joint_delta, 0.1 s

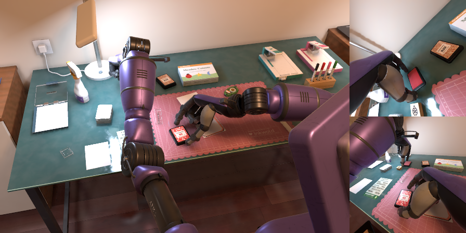R joints 102 13 -83 95 55 -52 94, 818 254 31, -11 64 -76, 98 17 0, 64, tips 27 20 218, 26 144 219, 11 76 129, -17 70 115, -38 68 104. L joints 95 13 -28 44 14 -83 11, 1160 453 30, -3 19 -98, -99 -15 0, 66, tips 26 -18 218, 26 -145 219, 11 -76 129, -17 -71 113, -38 -69 102. Torso joints 154. Camera -71 474 967, 72 -15 -68, -21 -98 -1

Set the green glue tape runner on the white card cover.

R525500501493533493481483t500512500i500488500m500499500r500501501l500500500 L515498502496503488490484t500490500i500512500m500500500r499501502l501500502
